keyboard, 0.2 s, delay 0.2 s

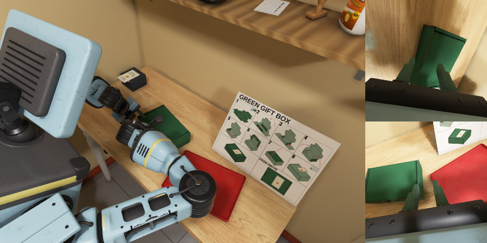R -64 734 603, 54 71 46, 64 0 -77, 30. L -204 765 739, 34 89 30, 69 -45 57, 50. Base. Camera 902, 0 72 69, 100 0 0

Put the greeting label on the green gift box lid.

B 1 -11 6.0
